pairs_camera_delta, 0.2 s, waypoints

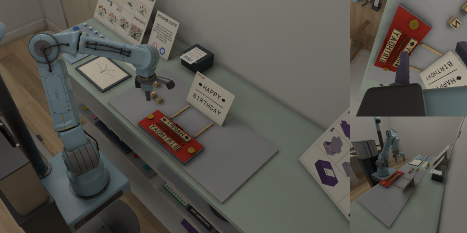R -103 -76 1310, 0 67 74, 6 -74 67, 72. Camera 1087, 0 -67 -74

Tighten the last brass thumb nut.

done
